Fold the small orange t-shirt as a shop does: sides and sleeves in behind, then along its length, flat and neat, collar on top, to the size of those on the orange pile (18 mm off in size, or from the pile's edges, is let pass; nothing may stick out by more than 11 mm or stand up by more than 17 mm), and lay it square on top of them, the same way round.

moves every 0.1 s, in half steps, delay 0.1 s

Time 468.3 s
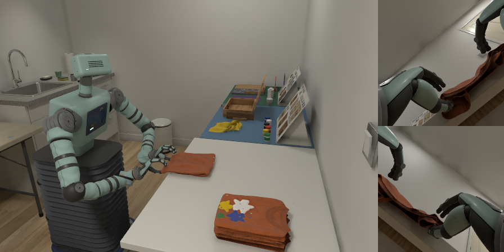C520 R466666557598521493520402495030t513516605i518559605m503558606e377661503 L475667592588521456479598506030t513483604i518441605m504440606e428662684

R500488500t500505500i500495500m500494500 L497486501t500496500i500505500m500506500
R497488501t500506500i500495500m500494500 L497486501t500496500i500505500m500506500
R497490501t500506500i500495500m500494500 L500488500499502497500t500495500i500505500m500506500
Rt500506500i500495500m500494500 L500492500t500495500i500505500m500506500
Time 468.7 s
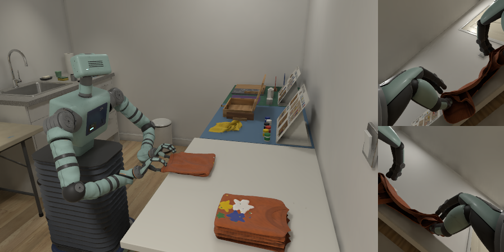C520 R466664557598521493520402495017t513522605i518553605m503551606e377661502 L474665592587521456479598506019t513479605i518447605m504448606e428661685

Rt499506500i500495500m500494500 L497494501500500500500t500495500i500505500m500506500
Rt499506500i500495500m500494500 L497496501t500495500i500505500m500506499
Rt500506500i500494500m500494500 Lt500495500i500505500m500506499
Rt500507499i500494499m500494499 Lt500495500i500506500m500506500
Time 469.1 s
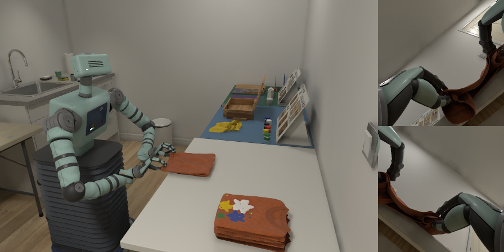C520 R466664557598521493520402495004t513529605i518547606m503544606e377660502 L474664592587521456480598506007t513473605i518453606m504455606e429661685

Rt500508499i500493498 Lt500495500i500506499m500505500
Rt500505499i500493498 Lt500494500i500506499
Lt500492499i500505498
Rt501513496i498495498m501494497 Lt501490497i499506498m500505498
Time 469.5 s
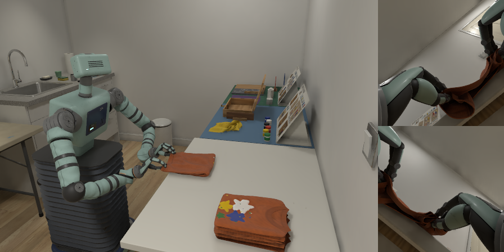C520 R466664557598521493520402495001t512529606i519544606m503542607e377660502 L474664592587521456480598506000t513471605i518457606m503460606e429661685

Rt502525491i497489495m502490495 Lt502477491i498513494m501509495
Rt504534484i497482491m502487493 Lt504467484i497519490m501512493
Rt504536482i498479489m501486491 Lt505465483i497521489m502512493
Rm499485491 Lt505466483
